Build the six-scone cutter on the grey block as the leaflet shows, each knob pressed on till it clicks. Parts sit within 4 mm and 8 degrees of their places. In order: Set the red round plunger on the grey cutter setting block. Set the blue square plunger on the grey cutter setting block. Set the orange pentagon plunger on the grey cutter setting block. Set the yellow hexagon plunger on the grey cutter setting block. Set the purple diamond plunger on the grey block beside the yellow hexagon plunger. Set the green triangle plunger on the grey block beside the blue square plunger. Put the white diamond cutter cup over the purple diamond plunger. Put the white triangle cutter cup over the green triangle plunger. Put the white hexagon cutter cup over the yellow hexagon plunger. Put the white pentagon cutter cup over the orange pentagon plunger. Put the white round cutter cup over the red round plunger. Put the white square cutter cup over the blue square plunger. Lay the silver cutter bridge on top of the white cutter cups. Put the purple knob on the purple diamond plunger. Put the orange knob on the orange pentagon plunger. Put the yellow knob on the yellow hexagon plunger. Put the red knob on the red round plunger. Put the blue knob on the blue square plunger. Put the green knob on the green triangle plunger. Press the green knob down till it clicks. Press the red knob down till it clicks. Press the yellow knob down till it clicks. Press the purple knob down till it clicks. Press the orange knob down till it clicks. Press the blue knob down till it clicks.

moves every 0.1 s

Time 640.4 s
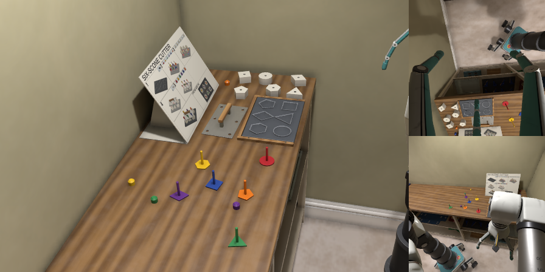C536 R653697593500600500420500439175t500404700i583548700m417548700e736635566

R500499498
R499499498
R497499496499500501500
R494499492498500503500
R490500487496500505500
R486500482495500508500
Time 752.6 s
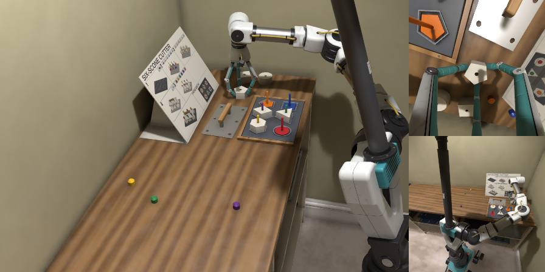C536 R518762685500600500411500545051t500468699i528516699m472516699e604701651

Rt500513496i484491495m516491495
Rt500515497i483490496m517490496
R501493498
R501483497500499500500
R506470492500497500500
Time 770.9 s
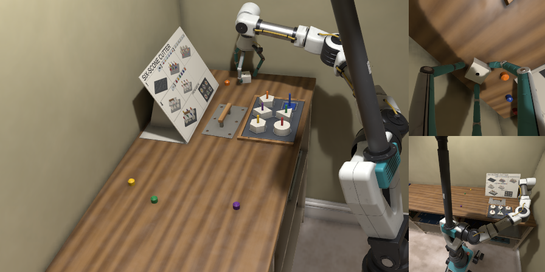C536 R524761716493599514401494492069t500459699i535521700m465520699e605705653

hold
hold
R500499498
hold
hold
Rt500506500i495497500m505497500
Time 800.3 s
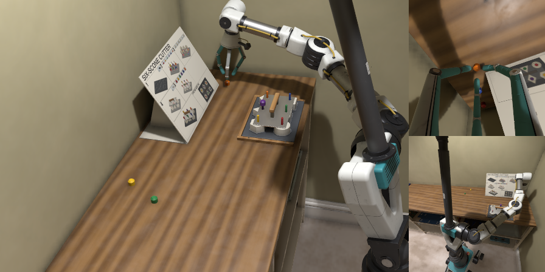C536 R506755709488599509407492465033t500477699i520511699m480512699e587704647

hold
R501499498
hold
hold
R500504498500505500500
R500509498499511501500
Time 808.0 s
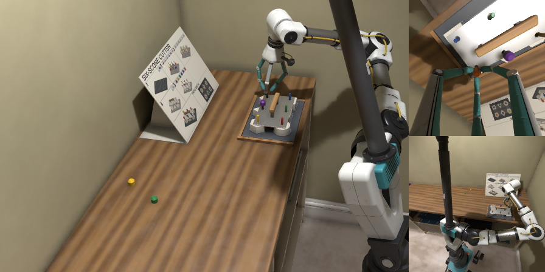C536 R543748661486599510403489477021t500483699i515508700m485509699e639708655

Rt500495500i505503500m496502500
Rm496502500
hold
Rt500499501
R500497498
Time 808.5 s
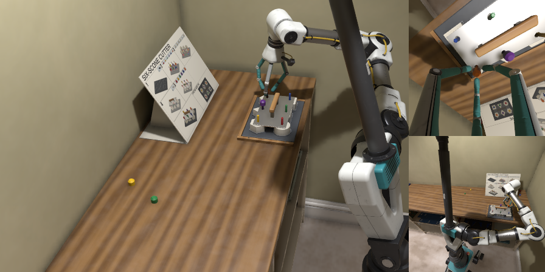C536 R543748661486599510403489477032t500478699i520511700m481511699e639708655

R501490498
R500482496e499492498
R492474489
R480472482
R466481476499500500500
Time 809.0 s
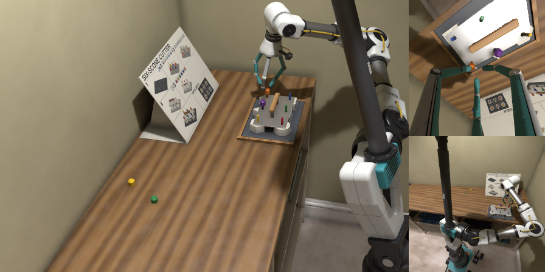C536 R539739657486599510403489477032t500477700i520511700m481511699e635703654

R457493473
R454502472
R455506473499500501500e461489495
R464509480
R477510487
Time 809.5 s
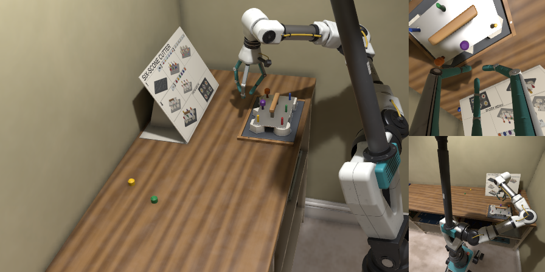C536 R520741647486599508403488478032t500477700i520511700m481511699e618696652

R489508493
hold
hold
hold
R501499499
hold
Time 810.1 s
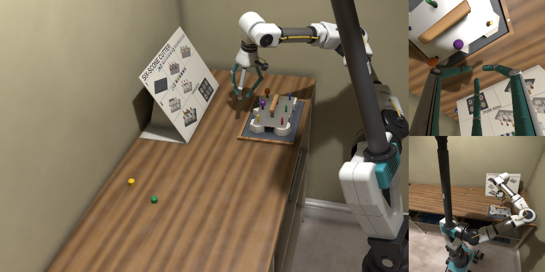C536 R518743646486599508403488478032t500477700i520511700m481511699e616697652

hold
B501499505
B503497518
B506494536
B509492551
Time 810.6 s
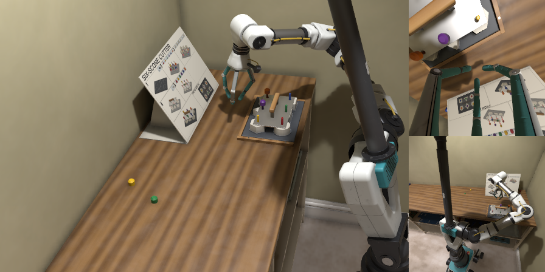C536 R510743641485599507405488472032t500477700i520511700m481511699e608697653

B510491559
B510491559
B509492553
B507494540
B504496521
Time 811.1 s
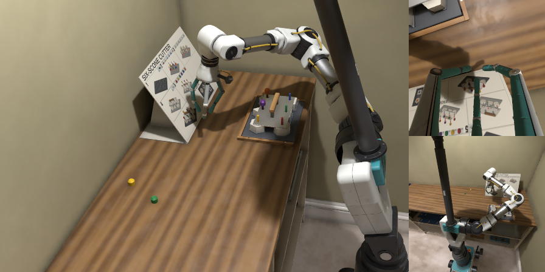C536 R482743622484599504412488453032t500477700i520511700m481511699e576697653

hold
hold
hold
hold
R495499490
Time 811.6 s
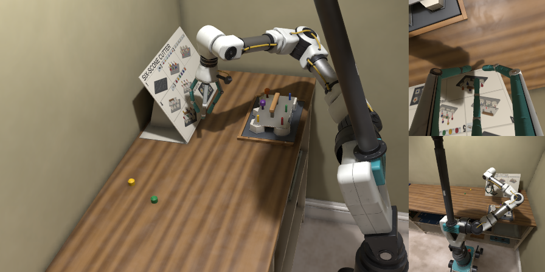C536 R482743621484599504412488453032t500477700i520511700m481511699e575697653

R489500480
R479502466499500500500
R472503456e466493480
R468504450499500500500e462491475
R466503448499500500500
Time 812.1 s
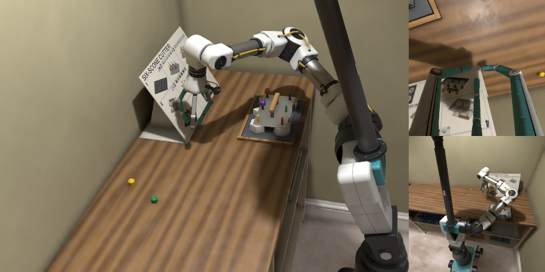C536 R471744605485599503412488453032t500477700i520511700m481511699e563694646

R465503448
R463504450
R462504451499500501500e460499465
R461504452498500501500e461500462
R459504454e461501458
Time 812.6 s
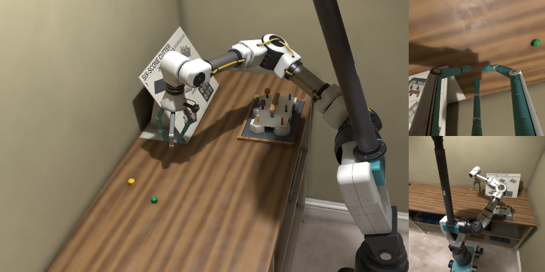C536 R454747583485599501412487454032t500477700i520511700m481511699e544692630

R457504456e462504455
R454504459499499501500e462507451
R453504461e463510447
R453504463499500501500e464513442
R455505465499500501500e467514438
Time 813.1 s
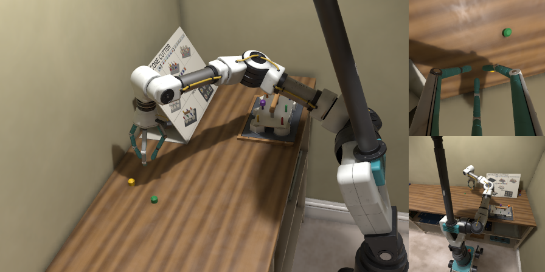C536 R432749565485599499412487454032t500477700i520511700m481511699e527694606

R461509471
R470512478
R482514487
R491513495
R498507499
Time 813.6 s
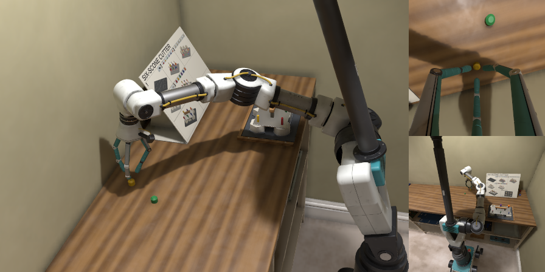C536 R421755558485599499413486453032t500477700i520511700m481511699e519699589

hold
R502500499500500500500
hold
hold
R503504497
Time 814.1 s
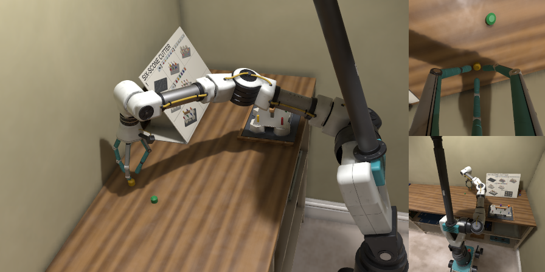C536 R421755558485599499413486453032t500477700i520511700m481511699e519700589

R504510496
R502517497
R500519498
R499516498
R500511498
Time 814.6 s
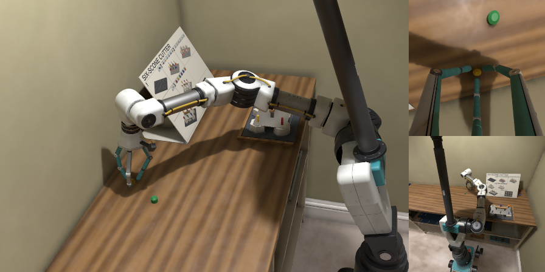C536 R421763557485599499413486453032t500477700i520511700m481511699e519703591

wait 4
Rt500499500
R501500498
hold
Rt500499500
hold
hold
Rt500504500i495498500m504498500
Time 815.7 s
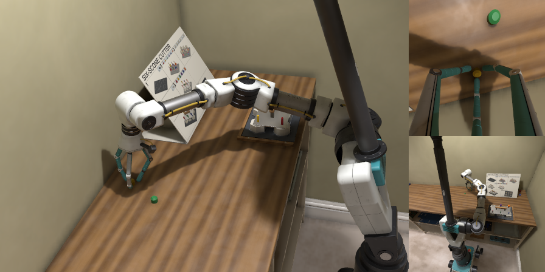C536 R421764557485599499413486453032t500477699i520511700m481511699e518704592

hold
Rt500505500i495497500m504498500
Rt500504500i496497500m504498500
Rt500504500i496497500m504498500
Rt500504500i495497500m504497500
Rt500502499i496498498m504498498
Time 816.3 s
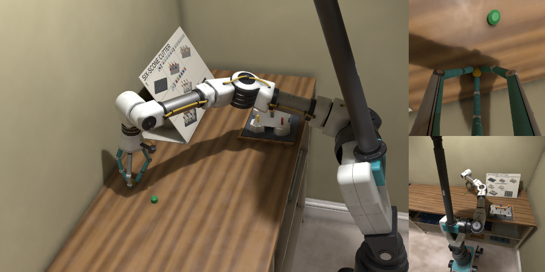C536 R421764557485599499413486453019t500484700i513508700m486508700e518704592

Rt500506498i491495496m509495497
Rt500508497i488493495m512494495
Rm511494496
R504494499500501500500e501496498
R509484500500502500500
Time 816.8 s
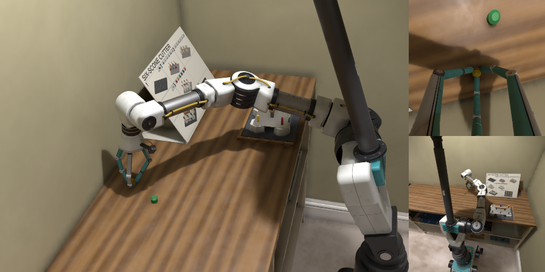C536 R422764557485599499413486454018t500484699i513507699m487508699e518704592

R522476500500506500500
R541475501500511500500
R557478502499515499500e526477546
R565481503499516499500
R567483503500517499500
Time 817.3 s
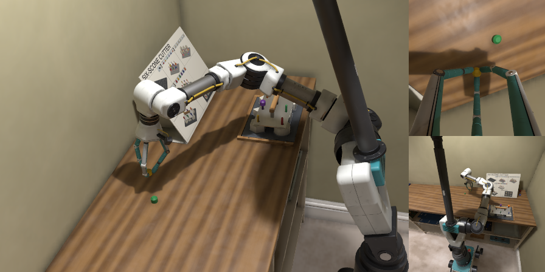C536 R439754558484599501406485469018t500484699i513507699m487508699e528693608

R567485502500517499500
R567484502500517498500
R567484502500517498500e532481528
R566484502500517498500e533479524
R566484502500517499500e535478522
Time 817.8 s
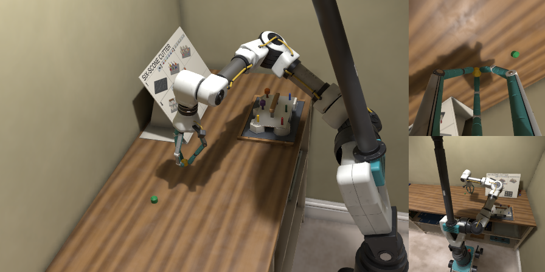C536 R469748560486599505401486495018t500484699i513507699m487508699e543684623

R566483501500517499500e535481521
R566484501500517499500e535482519
R566485502500517499500
R566484502500517499500
R561485502500514500500
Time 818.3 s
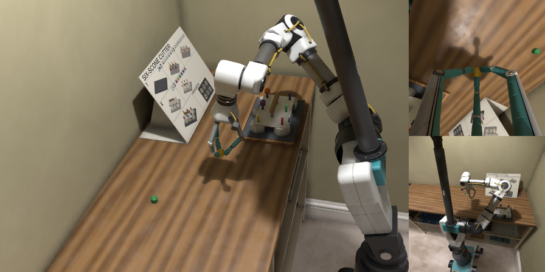C536 R499741562487599508403485521018t500484699i513507699m487508699e560675631

R549488501500509499500e522498513
R533492501500505499500e510506511
Re501508507
R506498499
hold
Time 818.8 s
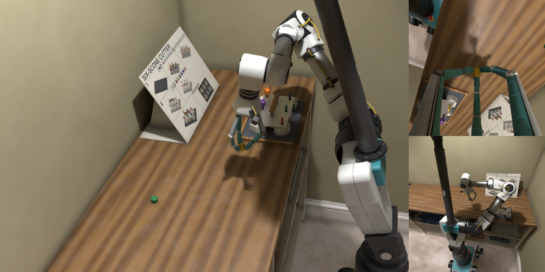C536 R513738563488599509406486529018t500484699i513507699m487508699e566674635

hold
hold
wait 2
R500498499
hold
hold
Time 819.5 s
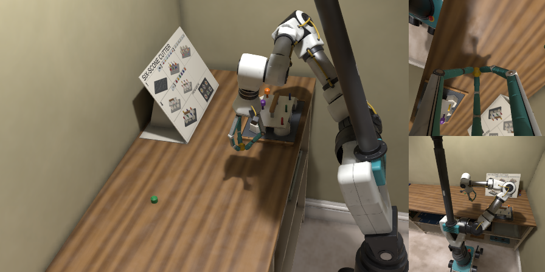C536 R513738563488599509405486529018t500484699i513507699m487508699e566674635

hold
B500497500
B500488500
B500474500
B500461501
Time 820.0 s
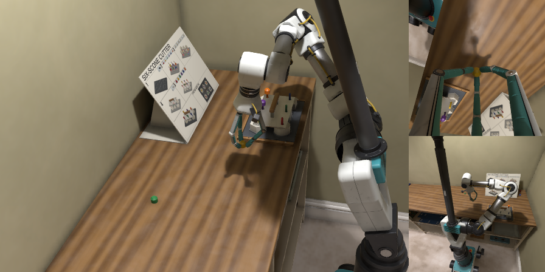C536 R515737567488599510405486529018t500484699i513507699m487508699e568675640

B500450501
B500443500
B500439500
B500438500
B500440500
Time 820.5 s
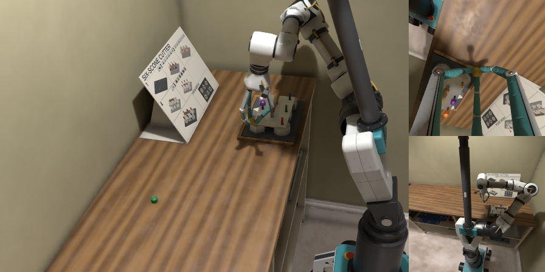C536 R524738600488599509405486529018t500484699i513507699m487508699e577675670

B500445500
B500453500
B500463499
B500475499
B500488500
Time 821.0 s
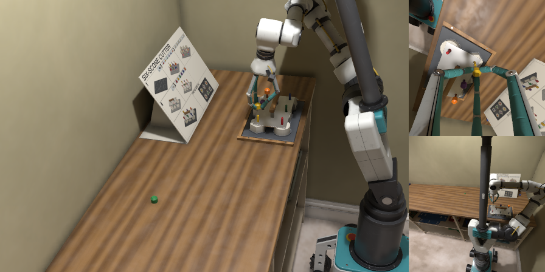C536 R531738621488599509405486529018t500484699i513507699m487508699e582674691

hold
R499499495501500500500
hold
hold
hold
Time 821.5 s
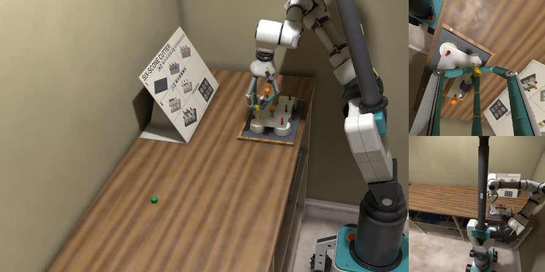C536 R530738619488599510405486529018t500484699i513507699m487508699e582674691

R504495505 B500500500
R505492506
R504495504
R503501502
R501504500
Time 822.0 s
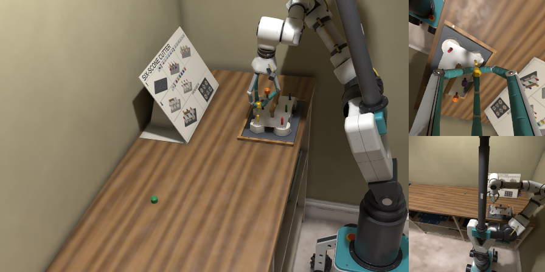C536 R531737621488599509405486529018t500484699i513507699m487508699e585675693

Ri488495496
hold
hold
hold
R500503497
R499508495501500500500
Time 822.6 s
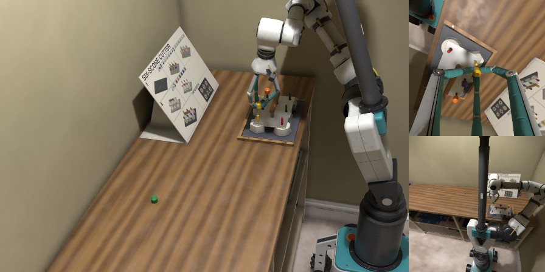C536 R531738621488599509405486529018t500485699i512507699m487508699e584675693

R498511495
R499511496
R500512497
R501514498
R501513499
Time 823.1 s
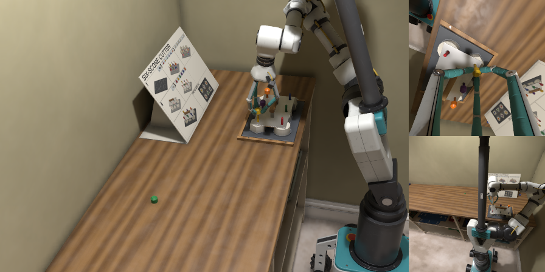C536 R531744620488599510405486529018t500485699i512507699m487508699e582677693

R501510499i489493496
R501507499
R500506499
R500504499
hold
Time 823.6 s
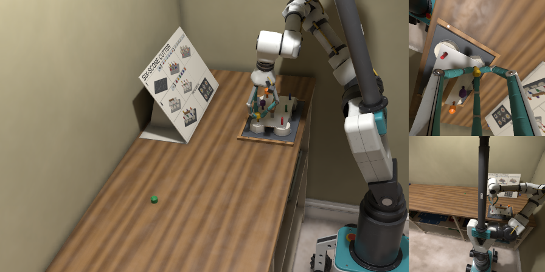C536 R530748620488599510405486529018t500485699i513507699m487508699e581678694

hold
hold
Rt500504499i494497498m506497498
Rt500500501i500500501m500500501
Rt500499500i501500500m499500500
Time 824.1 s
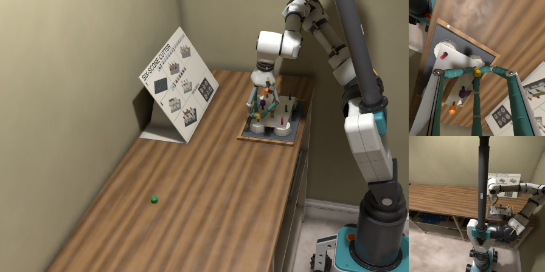C536 R531748620488599510405486529019t500484699i513507700m486508700e581678694

Rt500498500i501501500m499501500
Rt500498499i502501499m498501499
Rt500497500i502501500m498501500
Rt500496500i505503500m496503500
Ri505503500
Rt500497500m497502500
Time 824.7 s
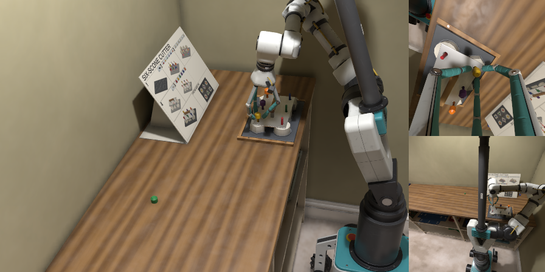C536 R531748620488599510405486529031t500478699i519511700m481511699e581678694

hold
R502493498
R503482497
R504467497500497500500e508489496
R504451497501492500500e511485495
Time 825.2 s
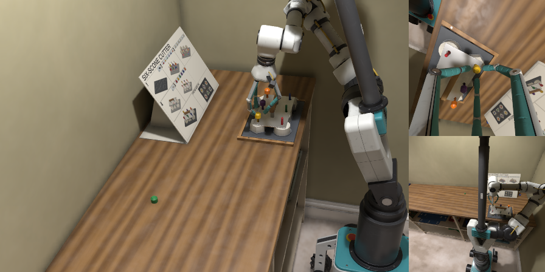C536 R531740620488599510405486527034t500477699i520511700m480512699e582676693

R504441501501488500500e513486496
R502437507501485500500e512490498
R497439516502485499500
R493442525502484500500
R488448532502485500500
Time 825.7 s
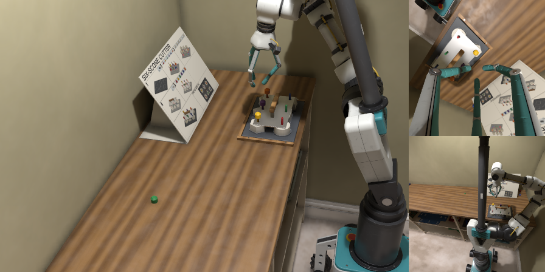C536 R530714626486599509401485504034t500477699i520511700m480512699e587671692

R485455540502485500500
R481463546502485500500
R479470551503485500500e503511511
R477476553503485500500e508507510
R476481555503485501500e511503508
